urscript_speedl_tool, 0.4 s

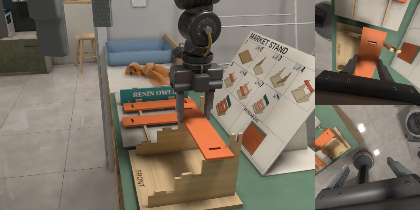R -70 53 288, 0 100 0, -15 0 -99, 110. L 86 329 644, 0 100 -1, 98 0 19, 55. Camera 473, 0 42 91, 100 0 0

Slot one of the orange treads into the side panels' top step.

speedl(in_tool([0.000, 0.000, 0.000, 0.00, 0.00, 0.00]), a=5) # right
rq_move(0) # right
speedl(in_tool([0.000, 0.005, 0.019, 0.00, 0.00, 0.00]), a=5) # left
rq_move(152) # left
